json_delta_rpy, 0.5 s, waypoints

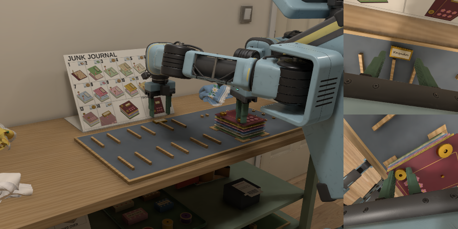R 368 96 86, 0 0 -100, 95 -31 0, 24. L 655 244 54, -2 0 -100, -6 -100 0, 62. Base. Camera -486 1040 514, 76 -57 -32, -59 -81 3

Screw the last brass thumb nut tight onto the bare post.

{"right": {"position": {"x": -0.2, "y": 0.1, "z": -1.6}, "rotation": {"roll": 0.0, "pitch": 0.0, "yaw": -49.0}, "grip": 0.00}}
